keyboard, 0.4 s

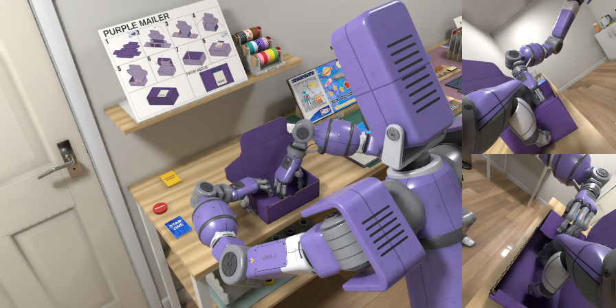R 103 912 1068, 16 98 11, -82 19 -54, 44, tips 15 17 124, 21 76 126, 4 77 125, -13 76 121. L -11 883 996, 41 87 26, -74 49 -46, 59, tips 15 -13 124, 21 -86 125, 4 -88 125, -12 -81 122. Base. Camera 1736, -7 56 82, 99 12 0

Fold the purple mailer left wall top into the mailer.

R> z6 index 0 -1 -1 L> a2 f13 s1 k9 j15 x5 thumb 0 -4 0 ring 0 -2 0
